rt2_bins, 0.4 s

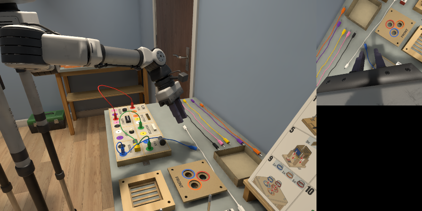R 702 -294 944, 34 -34 -88, -70 -72 1, 28. Base. Camera 455 -869 1285, 25 87 -43, 96 -28 -3

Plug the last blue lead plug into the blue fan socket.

0 147 130 92 92 94 98 190 128 128 128
